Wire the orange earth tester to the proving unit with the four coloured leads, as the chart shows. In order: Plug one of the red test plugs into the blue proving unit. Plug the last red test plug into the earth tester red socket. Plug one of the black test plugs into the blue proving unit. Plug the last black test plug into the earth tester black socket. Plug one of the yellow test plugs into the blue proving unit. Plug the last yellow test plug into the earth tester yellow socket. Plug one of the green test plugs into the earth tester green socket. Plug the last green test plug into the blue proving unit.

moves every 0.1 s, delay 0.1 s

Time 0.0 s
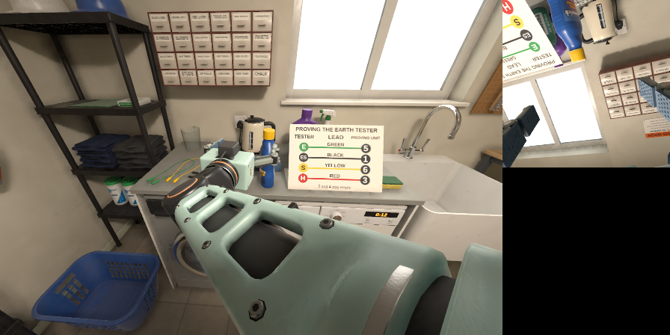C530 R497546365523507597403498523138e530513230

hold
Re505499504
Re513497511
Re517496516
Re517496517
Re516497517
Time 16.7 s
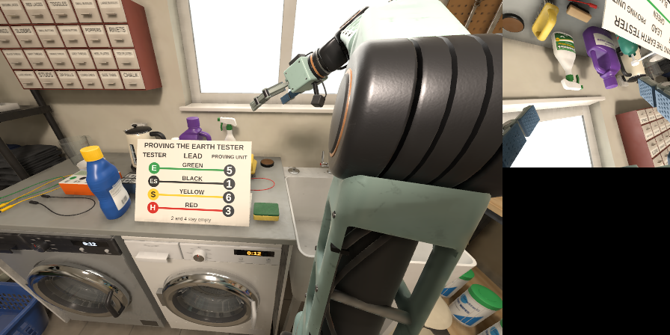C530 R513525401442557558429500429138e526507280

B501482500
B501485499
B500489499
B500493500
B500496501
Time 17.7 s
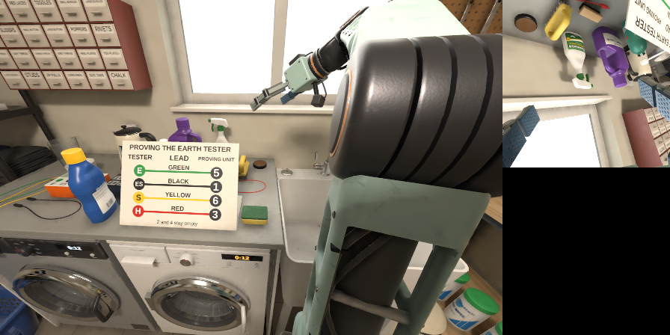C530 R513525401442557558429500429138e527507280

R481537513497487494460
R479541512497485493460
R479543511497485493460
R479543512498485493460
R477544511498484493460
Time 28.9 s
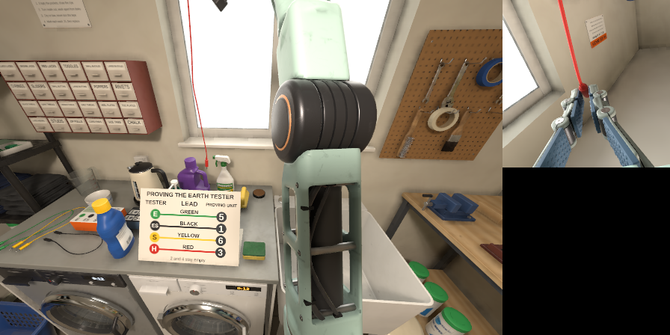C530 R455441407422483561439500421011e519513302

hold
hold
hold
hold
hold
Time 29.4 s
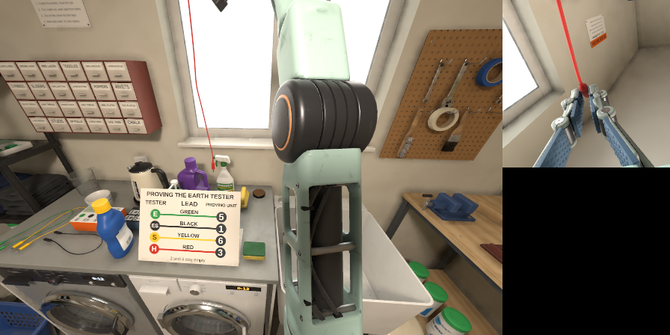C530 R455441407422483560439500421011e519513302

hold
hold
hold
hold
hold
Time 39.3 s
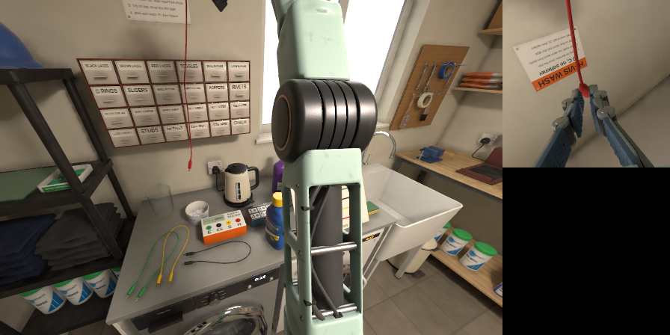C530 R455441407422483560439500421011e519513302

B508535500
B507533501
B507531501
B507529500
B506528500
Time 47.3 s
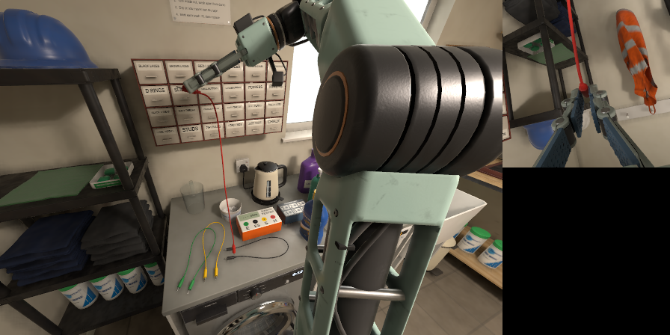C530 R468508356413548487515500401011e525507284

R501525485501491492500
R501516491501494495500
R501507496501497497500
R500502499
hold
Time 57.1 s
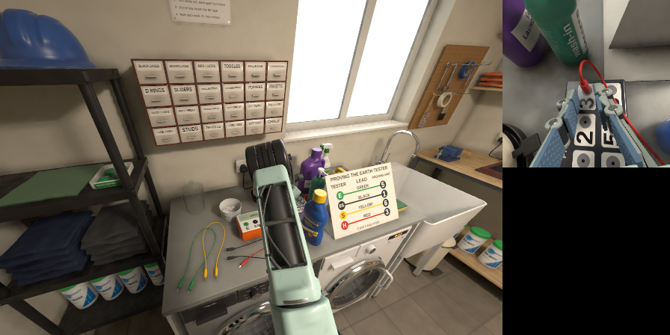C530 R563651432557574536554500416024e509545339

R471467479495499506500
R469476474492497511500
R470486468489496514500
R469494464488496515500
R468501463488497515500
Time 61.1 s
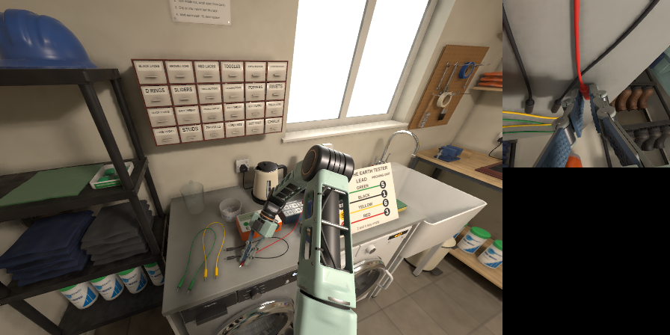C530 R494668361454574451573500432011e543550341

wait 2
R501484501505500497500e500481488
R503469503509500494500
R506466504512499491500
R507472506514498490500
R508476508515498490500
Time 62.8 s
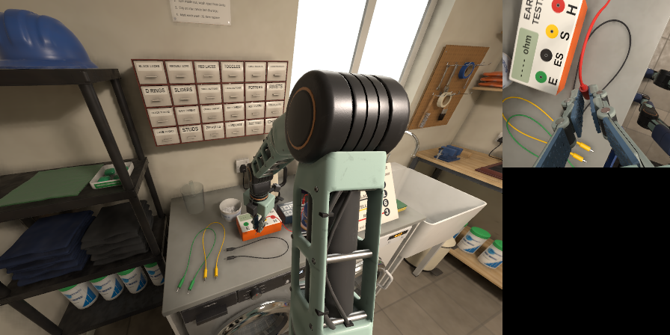C530 R507635375503598517579508440011e523511298

R515490520515498488500
R516492524515498488500
R517496528515499488500
R518501531515498488500
R518507533514498488500
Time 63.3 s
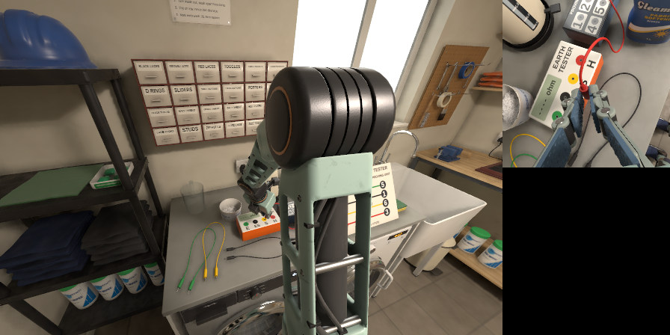C530 R516631388523586545583507444011e517510294

R517514533513498487500
R515521531512497487500e473521535
R510525522510498489500e478522535
R505525511508499492500
R502517503
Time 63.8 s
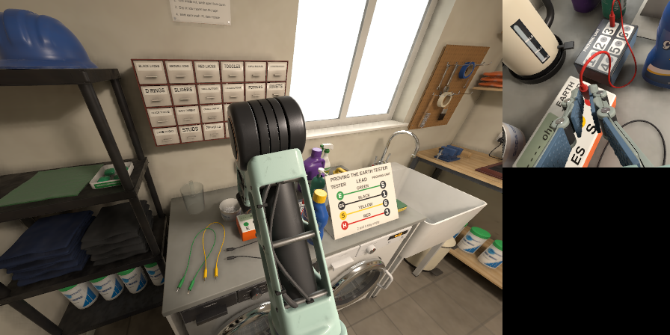C530 R523641403537569563586500449011e504519309

hold
R501501500500500500500
hold
hold
hold
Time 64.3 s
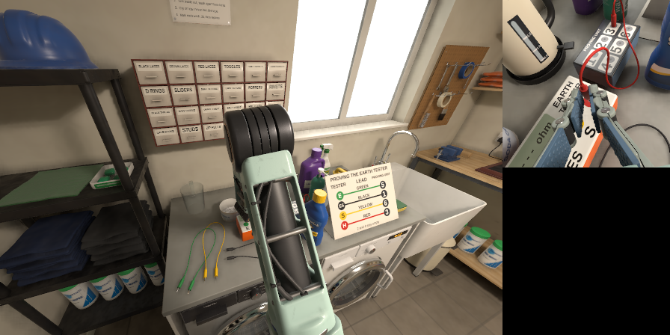C530 R523644403538566565586500449011e502523314

R501501500
R501503501
R501505501
R501505501
R500505501
R500504501
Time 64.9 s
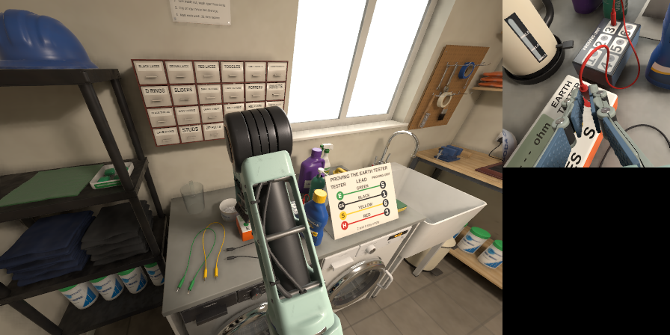C530 R524646404538566565586500449011e502524316

R500505501
R500505500
R501504501
R502502501
R501502501
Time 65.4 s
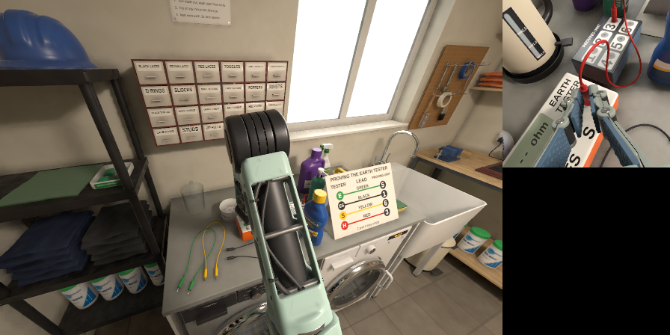C530 R524648404538566565586500449011e501525318

R501504500
R500506500
R500507500
R500508499
R500507499
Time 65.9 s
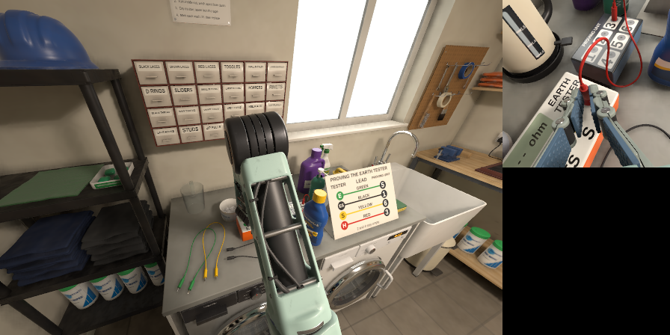C530 R524650405538565565586500449011e501526319

R500509499
R500510499
R500511499
R500512498
R500510498
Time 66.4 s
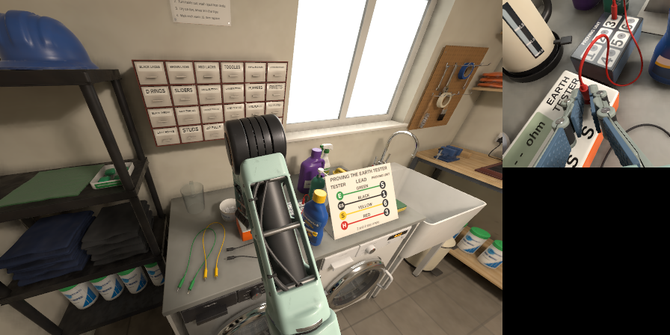C530 R524652405539565566586500449011e501528321

R499512498
R499514498
R500501501499500500500
R500499500498500501500
hold
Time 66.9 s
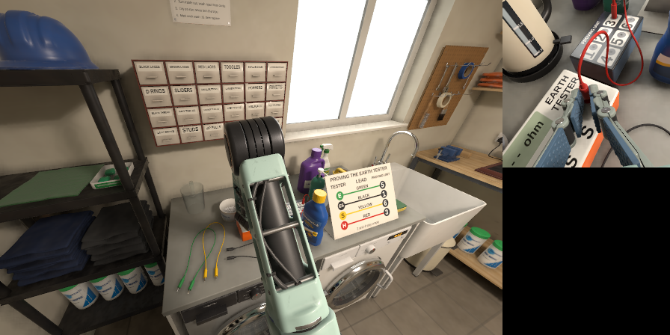C530 R523652405539564566586500449011e500528321

hold
hold
hold
R500498499499499500500
hold
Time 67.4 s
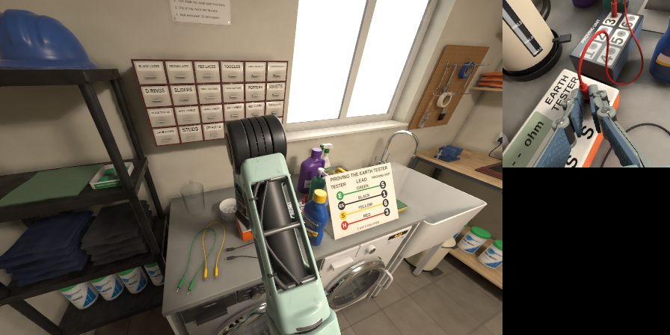C530 R524652404538565565586500449011e501528321

R500498499500500500500
hold
hold
R500500499500500500500
hold
hold
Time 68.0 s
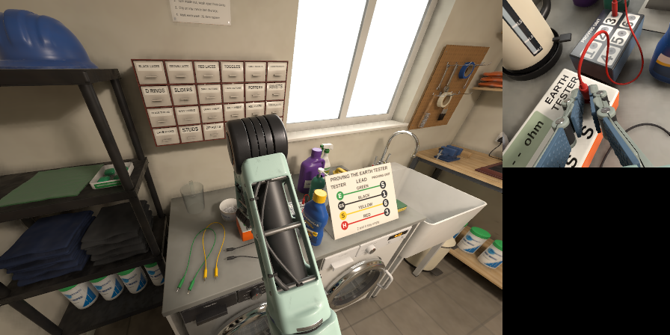C530 R524652405538566565586500450011e501527321

hold
R500500499500500500513
hold
hold
hold
R500499500
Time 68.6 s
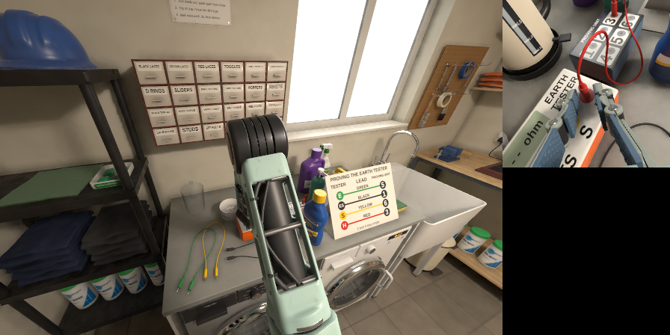C530 R524652404538566565586500450024e502527321

R499498499
R497493496
R493484489499501501500
R489474482499501503500
R486465476498501504500
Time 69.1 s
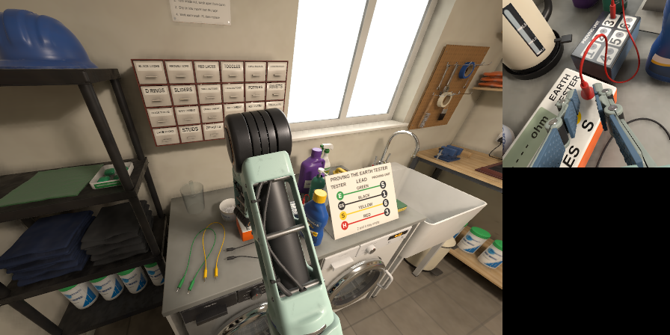C530 R522647401537567564586501449024e502524317

R486466476496503506500
R490479482493505510500
R493492489490506512500
R495498493489507513500
R494500492489507514500
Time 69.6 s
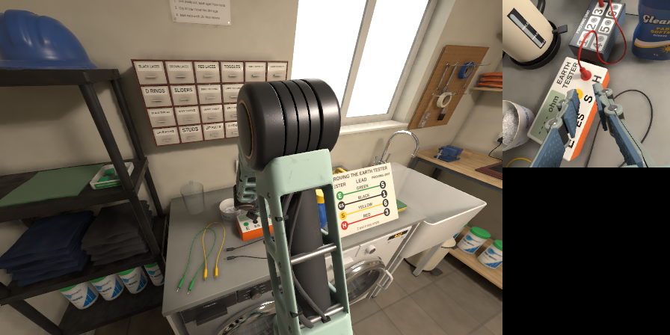C530 R516635391530579553581508442024e509513299

R494502492490507513500
R494505492490507513500
R494507491490507513500
R494507490490508514500
R493508489491508514500
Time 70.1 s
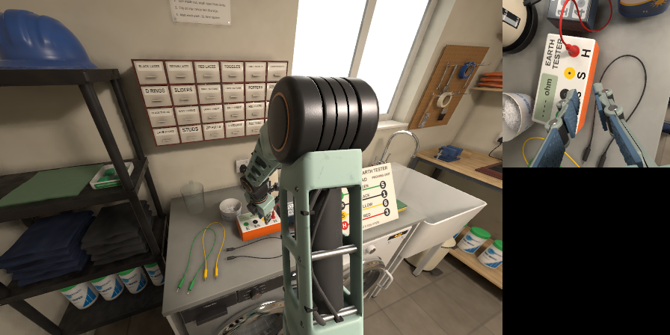C530 R512637386514593533569515429024e518512300

R493509490491507514500
R493509490491507514500
R493510490490507514500
R492511488490508514500
R492510489491508514500
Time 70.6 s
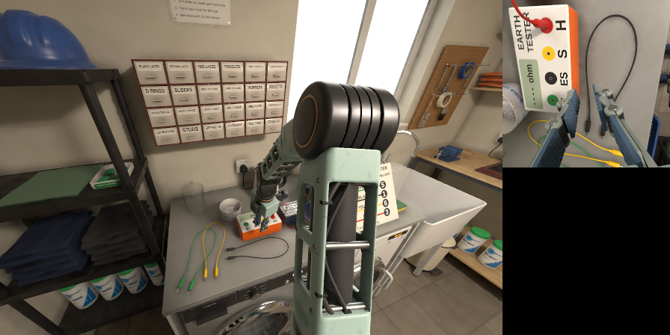C530 R508642380492599515554517418024e527514305

R493511489491507514500
R493511489490507514500
R493511489490507514500
R493511489490507513500
R492512488490507514500
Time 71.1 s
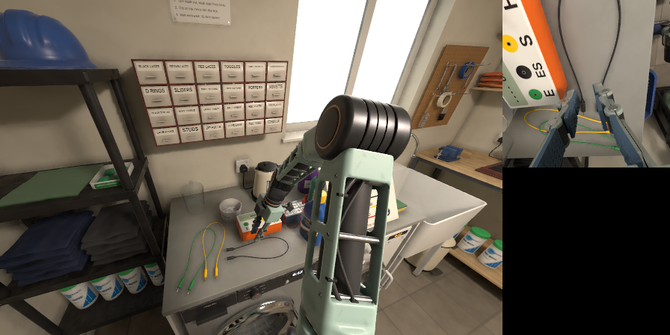C530 R504648373468595500538513408024e537519311

R492513489490507513500
R492512489490507513500
R493511491491505512500
R495509492493504509500
R497506495495503506500
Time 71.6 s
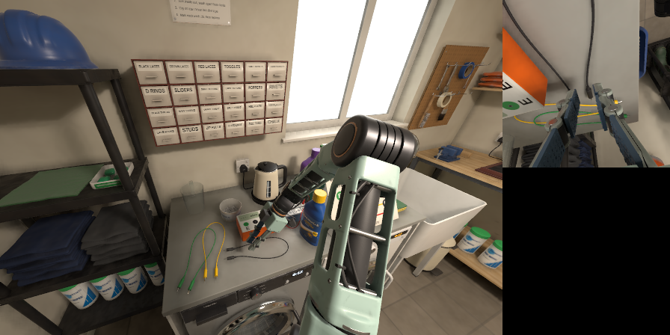C530 R500654368446584489525503403024e549529320

R498502497
R500500499499501501500
hold
R500500500
R497502500500500501500
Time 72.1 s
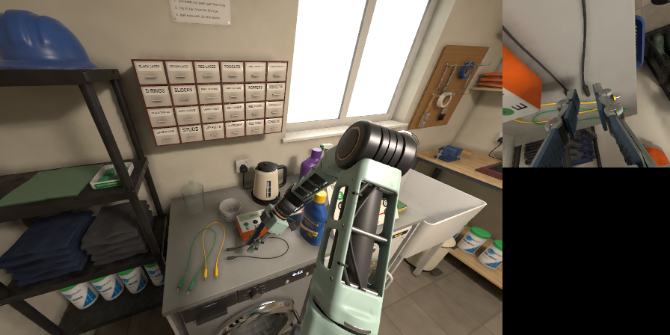C530 R499655367443581487522500403024e552531321

R491505499499500506500
R486508498498500510500
R481511498497500513500
R478511497497500515500
R477512497497500516500
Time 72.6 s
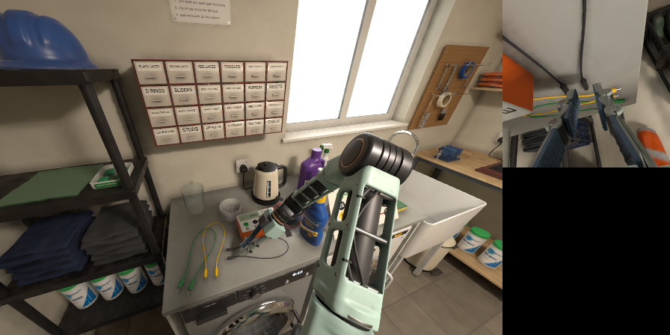C530 R492659366431570484522500403024e558539326

R478513498497501515500e525540514
R480516497497501512500
R483518497498500510500
R489517498499500506500
R494513499
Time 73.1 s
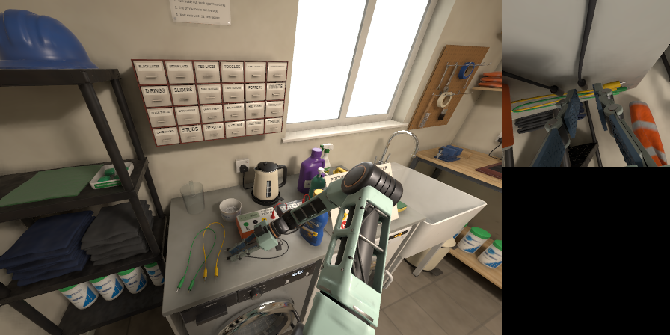C530 R482667364416551480523500403024e569559334

hold
hold
R499503500500500500490
R499503500500500500490
R499503500500500499477
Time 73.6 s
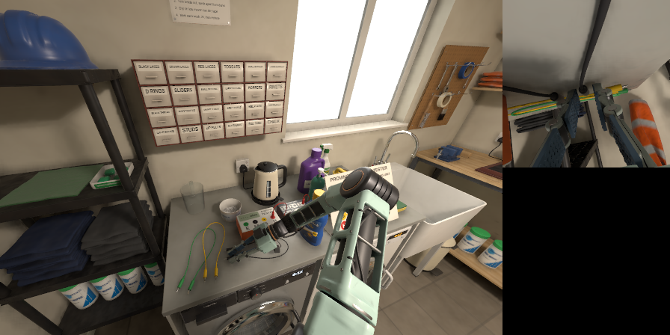C530 R480669364415549480523500403020e569564336

R500502501
R500502501501501499500
hold
hold
hold
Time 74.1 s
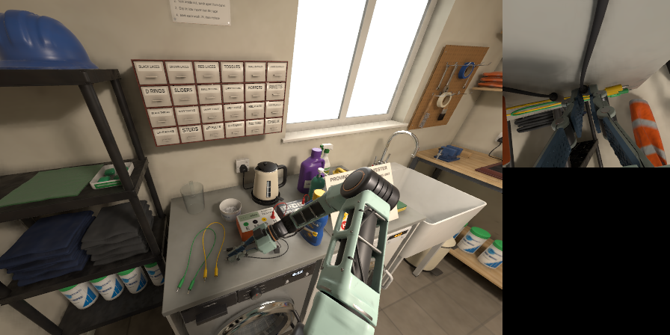C530 R480669364415549481522500402011e570564336

R502485502504499496500
R505468505509498493500
R508463508511495489500
R512469511511493488500
R514472515511493487500
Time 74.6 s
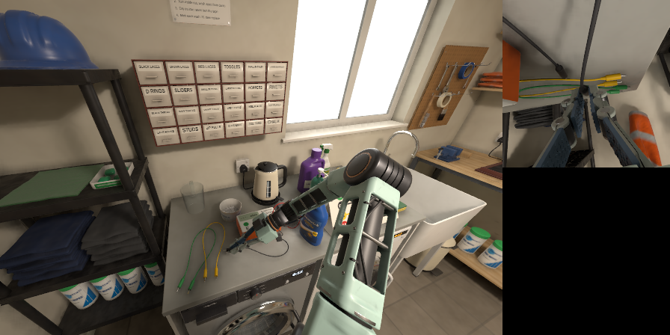C530 R483657367423562485527510404011e565549330

R516474515511493487500
R517476516511493486500
R518477518511492486500
R518478517511492487500
R520480518511493487500
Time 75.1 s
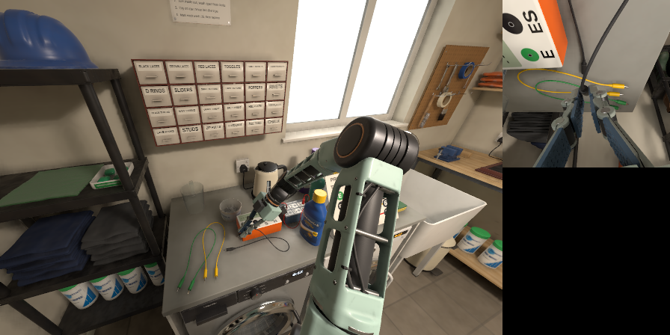C530 R492644376443582491544521413011e551529320

R522481519512493486500e485484485
R522481521512492486500
R523482522511492487500
R523484522511492487500
R525485523511492486500
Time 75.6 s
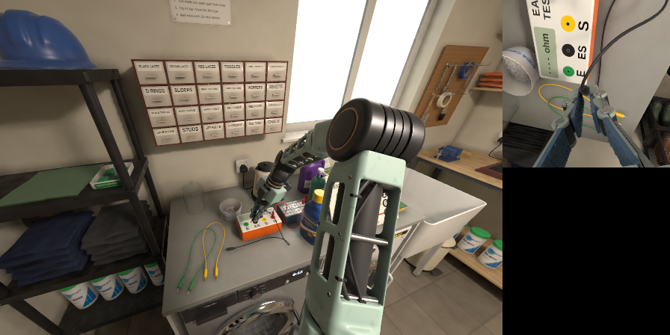C530 R504633387465594504562526426011e543521312

R527485525511492486500
R528487526511493486500
R530487528512493486500
R531489528511493486500
R533491530511493486500
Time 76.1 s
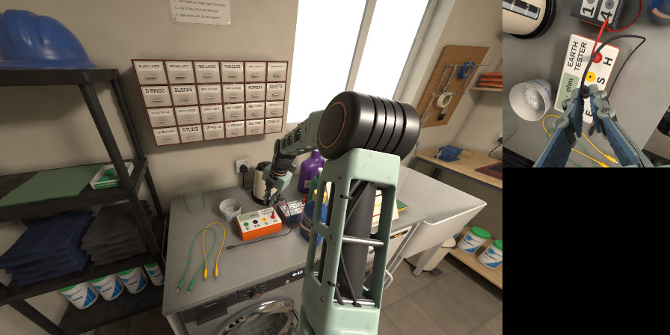C530 R520626401489597521578522442011e537518309

R535495533511492486500
R537500534512492486500
R537510533511492486500
R533522530510493486500e500511518
R524537523509494487500
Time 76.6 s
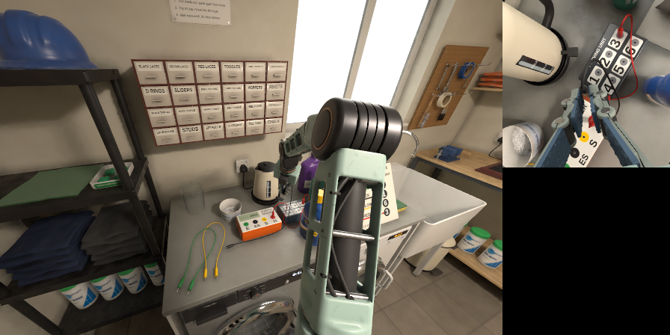C530 R539627419509591540590510458011e536520313

R514546513506495489500
R505542504504497492500
R501531500502499496500
R500518498
R500506499
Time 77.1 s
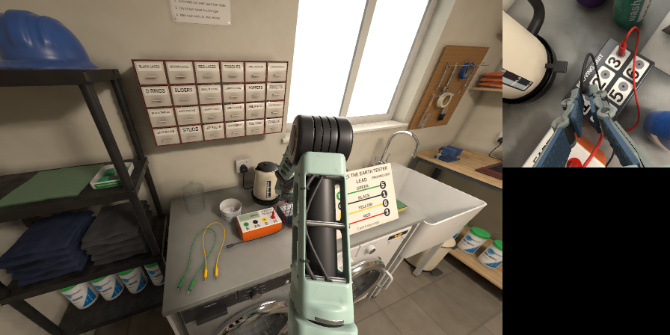C530 R545646425519586548593500464011e530528325

hold
hold
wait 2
R500502499
R499504499
R499505499
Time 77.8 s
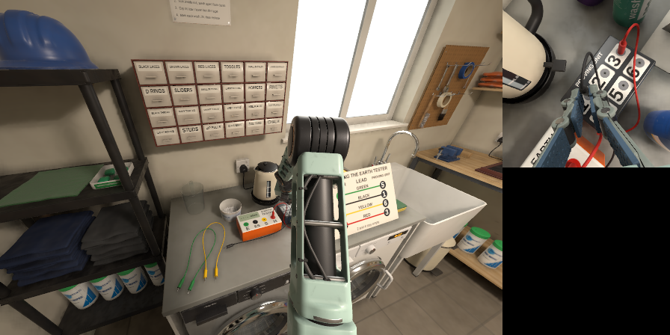C530 R545647424519586548593500464011e529529326

R499505499
R499505499
R499505499
R500505499
R500505500
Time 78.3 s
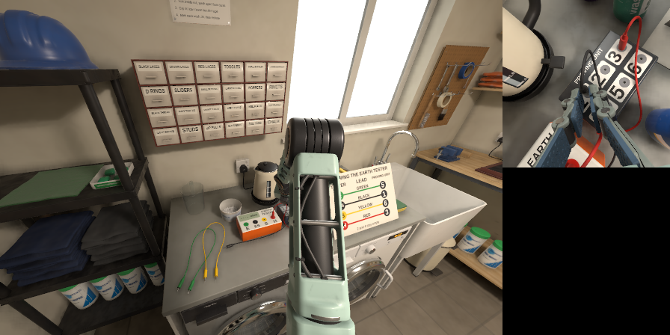C530 R544650424519586548593500464011e527530327

R500504501
R500503502
R500503501
R500504500
R500505500
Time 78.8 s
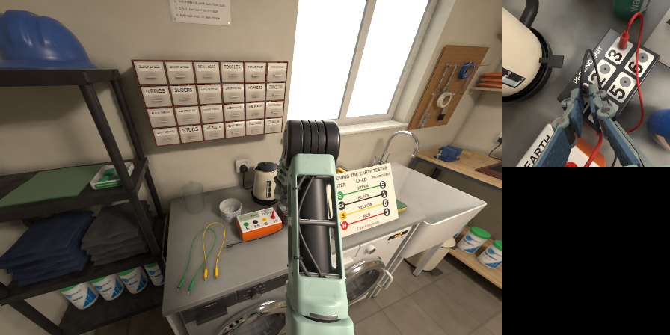C530 R545652424519586548593500464011e527531328

R500507500
R500508499
R500509499
R499509499
R499510499
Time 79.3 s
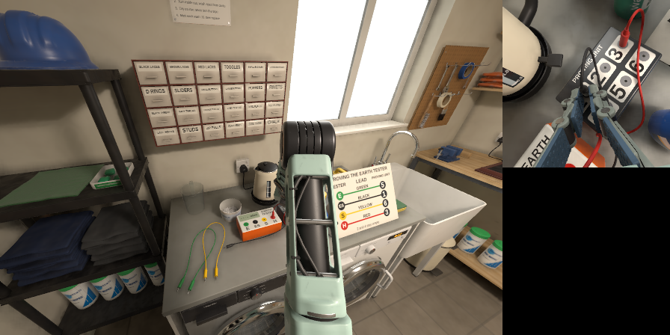C530 R545653425519585549593500464011e525531329

R499512499498499500500
R499513499
R499513498
R499513498
R499515498
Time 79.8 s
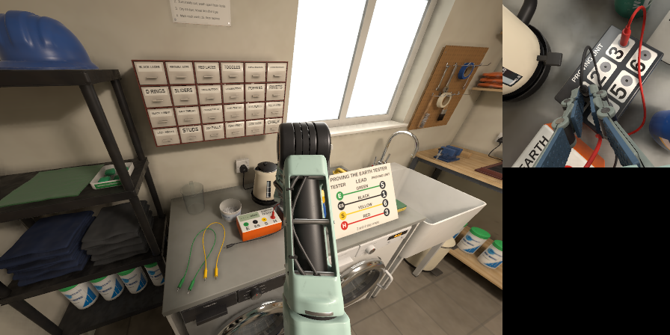C530 R545655425519585550593500464011e524532330

R500502501500500500500
R500501500498500500500
hold
hold
hold
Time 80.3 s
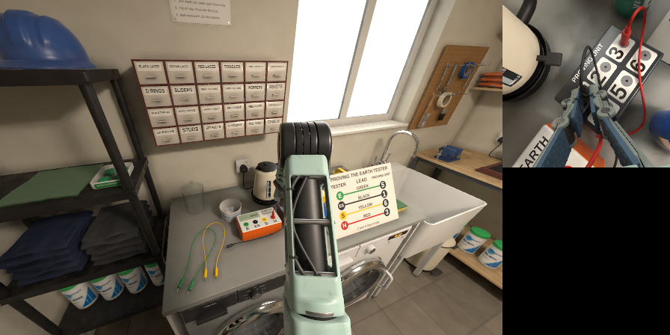C530 R545654424519585549593499464011e524532330

hold
R500501498499500501500
R500500498
hold
hold
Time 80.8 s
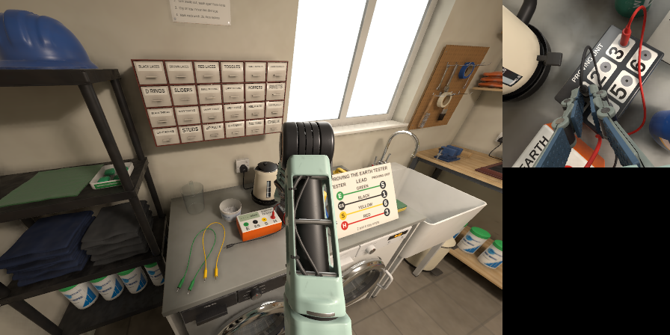C530 R545655424518585549593500464011e525532329

hold
R500500500500500500500
hold
hold
hold
R500500500500500500513
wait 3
